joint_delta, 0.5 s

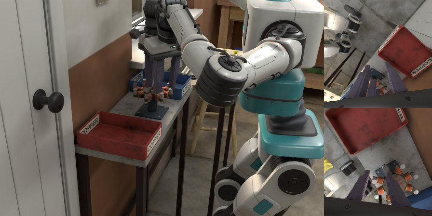R joints 116 -5 -114 80 -58 71 29, 426 75 135, 0 0 -100, 70 -71 0, 46. L joints 87 63 -67 126 103 -93 13, 369 200 192, 9 -23 -97, 79 61 -8, 42. Torso joints 325. Base. Camera 211 1196 619, 14 -88 -44, -98 -18 4

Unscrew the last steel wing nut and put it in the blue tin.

R523562494602488475530501 B500500500
